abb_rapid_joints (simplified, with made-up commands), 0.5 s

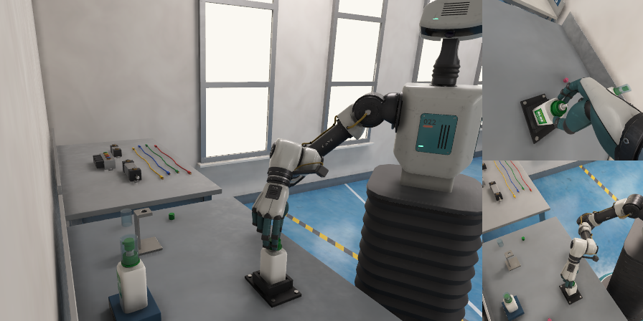R joints 0 46 132 37 -83 24, 418 -326 956, 0 -1 -100, 100 9 0, 37, tips 15 21 124, 24 73 126, 6 72 125, -10 40 64, -22 39 57. Torso joints 360. Base. Camera 1128 -61 1375, -86 -44 -28, -46 89 2
MoveAbsJ [0.1,45.9,131.6,36.8,-83.0,23.6], v10, fine, tool0;
g_MoveTo 36.7;
Set_thumb [14.6,20.9,124.0];
Set_index [24.0,72.9,125.6];
Set_middle [6.4,72.3,124.8];
Set_ring [-9.9,40.4,63.6];
Set_little [-21.9,39.4,57.4];
Set_torso [360.2];
Set_base [0.0,0.0,0.0];

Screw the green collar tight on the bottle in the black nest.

MoveAbsJ [6.6,58.6,119.0,79.6,-75.7,-24.8], v400, fine, tool0;
g_MoveTo 37.2;
Set_thumb [14.7,20.9,124.1];
Set_index [23.4,72.7,125.6];
Set_middle [6.5,72.4,124.8];
Set_ring [-9.9,40.4,66.3];
Set_little [-21.4,38.8,59.8];
